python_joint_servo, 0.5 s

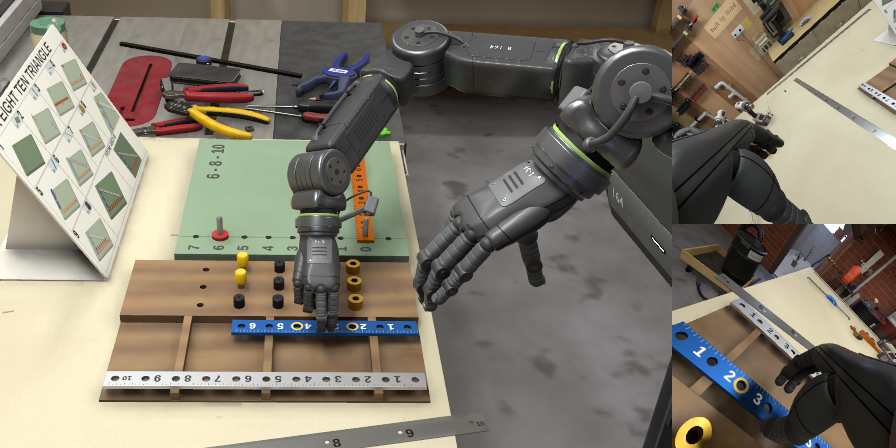R joints 87 38 -105 89 115 -42 -46, 529 -77 46, 0 2 -100, 15 99 2, 36, tips 13 15 105, 20 63 106, 5 63 105, -8 34 56, -18 32 50. L joints 162 64 -132 106 102 -77 36, 471 320 393, 0 0 -100, -100 0 0, 81, tips 13 10 103, 18 -89 104, 3 -90 105, -11 -90 102, -24 -88 86. Torso joints 768. Base. Camera 710 879 829, -16 -82 -54, -98 17 3
right.servo_j([1.518, 0.669, -1.832, 1.555, 2.010, -0.734, -0.794])
right.gripper.move(0.036)
right.move_thumb(0.013, 0.015, 0.105)
right.move_index(0.020, 0.063, 0.106)
right.move_middle(0.005, 0.063, 0.105)
right.move_ring(-0.008, 0.034, 0.056)
right.move_little(-0.018, 0.032, 0.050)
left.servo_j([2.833, 1.109, -2.307, 1.857, 1.779, -1.337, 0.627])
left.gripper.move(0.081)
left.move_thumb(0.013, 0.010, 0.103)
left.move_index(0.018, -0.089, 0.104)
left.move_middle(0.003, -0.090, 0.105)
left.move_ring(-0.011, -0.090, 0.102)
left.move_little(-0.024, -0.088, 0.086)
torso.move(0.768)
base.move(0.000, 0.000, 0.000)

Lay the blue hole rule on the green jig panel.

right.servo_j([1.468, 0.655, -1.829, 1.524, 1.998, -0.712, -0.823])
right.gripper.move(0.024)
right.move_thumb(0.013, 0.021, 0.105)
right.move_index(0.020, 0.057, 0.106)
right.move_middle(0.005, 0.058, 0.105)
right.move_little(-0.017, 0.032, 0.050)
